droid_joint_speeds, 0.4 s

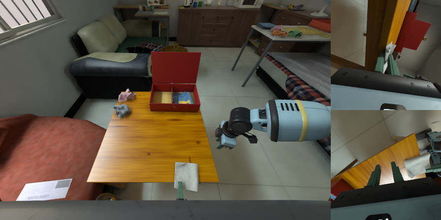R joints 125 51 -125 113 79 -59 -10, 446 -270 688, 0 1 -100, -96 27 0, 30. L joints 53 -5 -120 72 -45 -101 29, 283 -74 549, 96 -6 -27, 28 0 96, 11. Torso joints 330. Base. Head 0 50. Camera 216 0 1226, 64 0 -77, 0 -100 0

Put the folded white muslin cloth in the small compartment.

[0.00, 0.00, 0.00, 0.00, 0.00, 0.00, 0.00, 0.73, -0.05, 0.00, 0.04, -0.05, -0.05, 0.04, 0.01, 0.95, 0.001, 0.000, 0.000, 0.000, 0.00, 0.00]
